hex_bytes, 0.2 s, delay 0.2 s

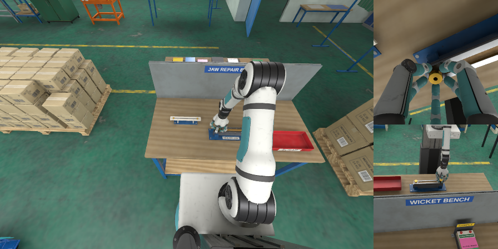R 233 848 541, 0 100 0, 17 0 -99, 35, tips 0 -26 146, 24 -8 146, 15 21 146, -15 20 147, -25 -8 146. Base. Camera 944, 0 83 56, 100 0 0

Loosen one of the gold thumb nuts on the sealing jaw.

8037FE7FC7FD8027C7D9880081D8007E88028027F37E78028117E9802823812801800800800
